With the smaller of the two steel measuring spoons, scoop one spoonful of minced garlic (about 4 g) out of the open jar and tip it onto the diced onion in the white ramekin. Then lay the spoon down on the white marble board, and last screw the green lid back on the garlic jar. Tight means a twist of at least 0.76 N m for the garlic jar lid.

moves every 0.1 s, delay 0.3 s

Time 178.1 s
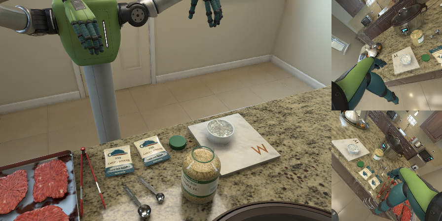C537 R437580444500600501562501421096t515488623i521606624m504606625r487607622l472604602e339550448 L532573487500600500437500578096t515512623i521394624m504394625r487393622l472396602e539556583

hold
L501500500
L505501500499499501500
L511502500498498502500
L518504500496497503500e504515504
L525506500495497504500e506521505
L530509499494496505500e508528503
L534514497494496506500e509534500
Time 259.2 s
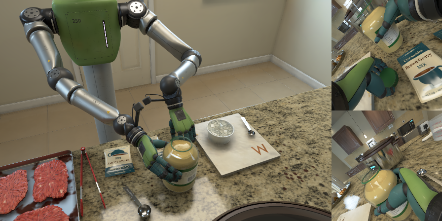C537 R509648381594533494496495400096t516485622i520610622m502604626r487604622l472595607e397621456 L510668420500600500454500589057t515488624i521416625m504416625r488422622l473420609e529631523

hold
hold
hold
L499500501
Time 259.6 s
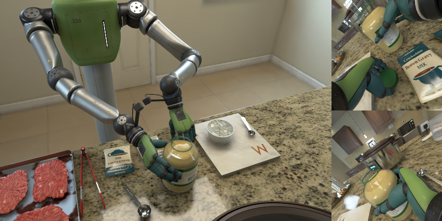C537 R509648381594533494496495400096t516485622i520610622m502604626r487604622l472595607e397621456 L510668420500600500454500589057t515488624i521416625m503416625r488423622l473421609e529631523

hold
hold
hold
hold
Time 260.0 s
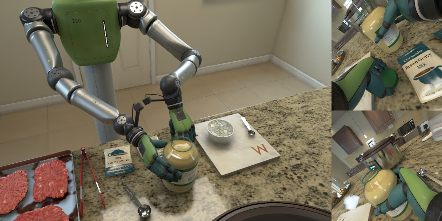C537 R509648381594533494496495400096t516485622i520610622m502604626r487604622l472595607e397621456 L509668420500600500454500589057t515488624i521416625m503416625r488423622l473421609e529631523

Lt502464492
hold
hold
hold
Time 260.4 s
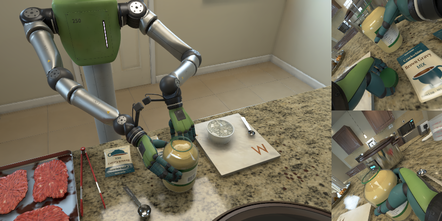C537 R509648381594533494496495400096t516485622i520610622m502604626r487604622l472595607e397621456 L509668420500600500454500589057t515488624i521416625m503416625r488423622l473421609e529631523

hold
hold
hold
hold
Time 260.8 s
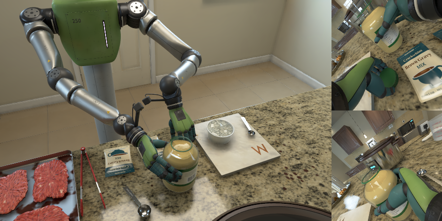C537 R509648381594533494496495400096t516485622i520610622m502604626r487604622l472595607e397621456 L509668420500600500454500589057t515488624i521416625m503416625r488423622l473421609e529631523

hold
hold
hold
hold
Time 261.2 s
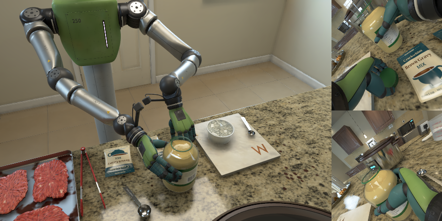C537 R509648381594533494496495400096t516485622i520610622m502604626r487604622l472595607e397621456 L509668420500600500454500589057t515488624i521416625m503416625r488423622l473421609e529631523

hold
Lt501465492m501513498
hold
hold
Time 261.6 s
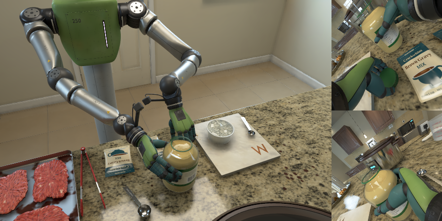C537 R509648381594533494496495400096t516485622i520610622m502604626r487604622l472595607e397621456 L509668420500600500454500589057t515488624i521416625m503416625r488423622l473421609e529631523

hold
hold
hold
Lt503464491
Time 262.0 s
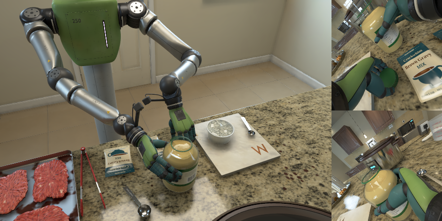C537 R509648381594533494496495400096t516485622i520610622m502604626r487604622l472595607e397621456 L509668420500600500454500589057t514488624i521416625m504416625r488423622l473421609e529631523

hold
hold
hold
hold
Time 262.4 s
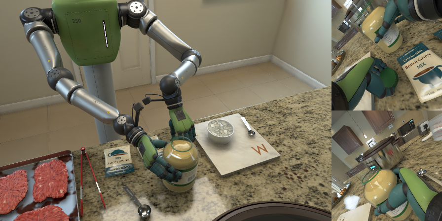C537 R509648381594533494496495400096t516485622i520610622m502604626r487604622l472595607e397621456 L509668420500600500454500589057t514488624i521416625m504416625r488423622l473421609e529631523

hold
hold
hold
L500493500t504465491m501514497
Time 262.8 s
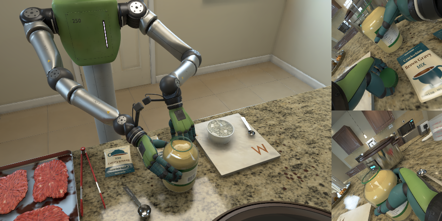C537 R509648381594533494496495400096t516485622i520610622m502604626r487604622l472595607e397621456 L509668420500600500454500589057t514488624i521416625m504416625r487423622l473421609e529631523

L500484500500499501500
L501472500500496501500
L502464501500494500500
R500496501 L502455500500491500500e502482486
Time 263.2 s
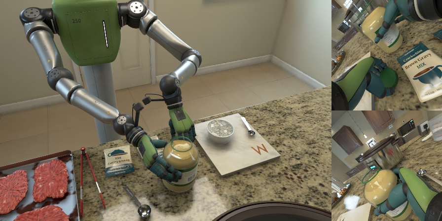C537 R509648381594533494496495400096t516485622i520610622m502604626r487604622l472595607e397621456 L509666420500600500454500589057t514488624i521416625m504416625r488423622l473421609e529630522

R501493502 L503450500501488500500
R502491504 L502445500501486500500
R503490507 L502445501500486500500
R504490510 L503448500500486500500
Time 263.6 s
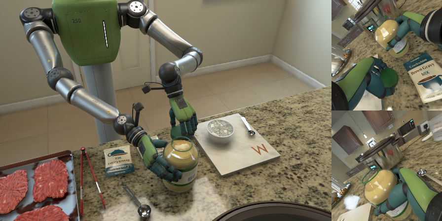C537 R509648381594533494496495400096t515485622i520610622m502604625r487604622l472595607e397620456 L511649420500600500444500583057t515488624i521416625m504416625r488423622l473421609e530623517

R505492512 L504453499501485500500
R507495516 L504463496501484500500
R509496519 L504473494500483500500
R511496521e501503502 L506485491500482500500
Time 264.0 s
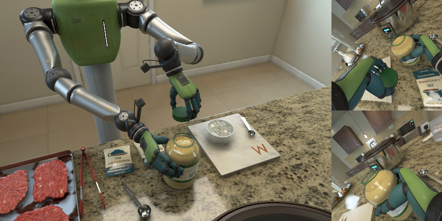C537 R510646384594533494496495400096t514485622i520610622m501604625r487604622l472595607e395620455 L512629420499600499430500571057t515488624i521416625m504416625r488423622l473421609e528617510

R510497520e502500501 L506493490501481500500
R508498518e501500501 L506497489501481500500e488485484
R506499515e502502502 L505498488500482499500e493477487
R505500512e502502502 L505497488500481499500e494472488
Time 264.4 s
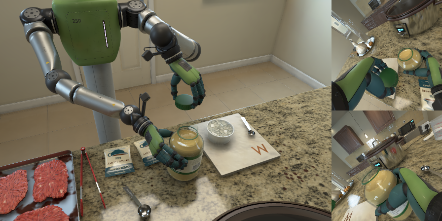C537 R515645392594533494496495400096t514485622i520610622m501604625r487604622l472595607e395623456 L515617417499600500412499547057t515488624i521416625m504416625r488423622l473421609e521608498

R503501508e502502503 L506497489500481500500e492471488
R501502505e502502502 L506498489500482500500e489474488
R500502503e502502502 L506498490500483500500e486478487
R500501502e502501502 L504497492500485500500e486483488
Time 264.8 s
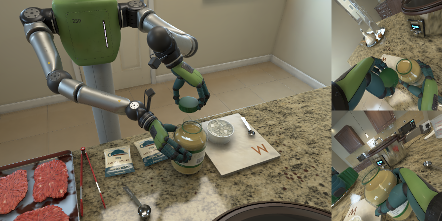C537 R518646398594533494496495400096t514485622i520610622m501604625r487604622l472595607e396624457 L517616412500600500402500520057t515488624i521416625m504416625r488423622l473421609e518597493

R500500501e501501501 L503498494500488500500e487488490
Re501500501 L502499496500494500500e492494495
R500500501
hold
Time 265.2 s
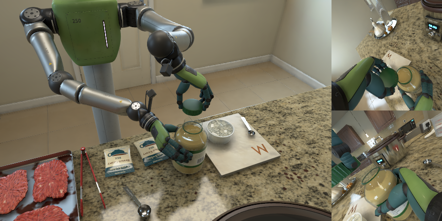C537 R518648399594533494496495400096t514485622i520610622m501604625r487604622l472595607e396625458 L520615408499600500400499496057t515488624i521416625m504416625r488423622l473421609e512589487

hold
hold
hold
hold
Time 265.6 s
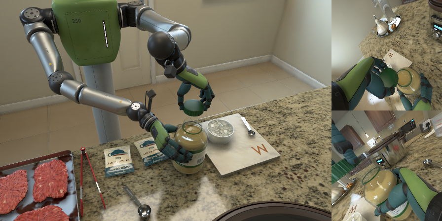C537 R518648399594533494496494400096t515485622i520610622m502604625r487604622l472595607e396625458 L520614407499600500400499493057t515488624i521416625m504416625r488423622l473421609e511589487

hold
hold
hold
hold
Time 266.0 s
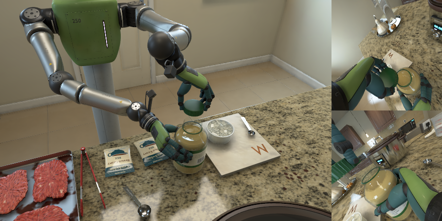C537 R518648399594533494496495400096t515485622i520610622m502604626r487604622l472595607e396625458 L520615407499600500400499493057t515488624i521416625m504416625r488423622l473421609e511589487

hold
hold
hold
hold
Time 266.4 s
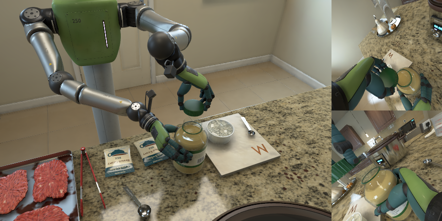C537 R518648399594533494496495400096t515485622i520610622m502604626r487604622l472595607e396625458 L520615407499600500400499493057t515488624i521416625m504416625r488423622l473421609e511589487

hold
hold
hold
hold
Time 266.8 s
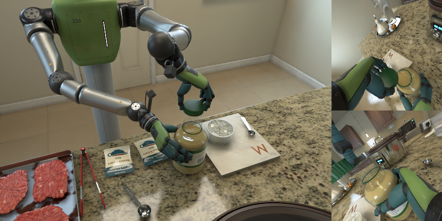C537 R518648399594533494496495400096t516485622i520610622m502604626r487604622l472595607e396625458 L520615407499600500400499493057t515488624i521416625m504416625r488423622l473421609e511589487

hold
hold
R500498501
hold
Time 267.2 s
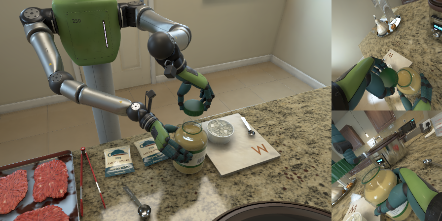C537 R518648399594533494496495400096t516485622i520610622m502604626r487604622l472595607e396625458 L520615407499600500400499493057t515488624i521416625m504416625r488423622l473421609e511589487

hold
hold
hold
hold
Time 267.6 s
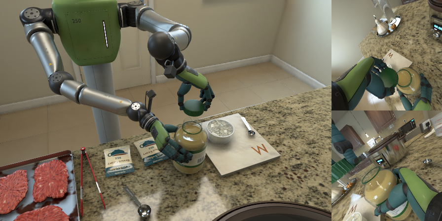C537 R518648399594533494496495400096t516485622i520610622m502604626r487604622l472595607e396626458 L520615407499600500400499493057t515488624i521416625m504416625r488423622l473421609e511589487

hold
hold
hold
hold
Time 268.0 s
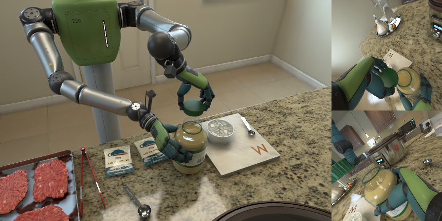C537 R518648399594533494496495400096t516485622i520610622m502604626r487604622l472595607e396626458 L520615407499600500400499493057t515488624i521416625m504416625r488423622l473421609e511589487

hold
hold
hold
L499501496t504465491
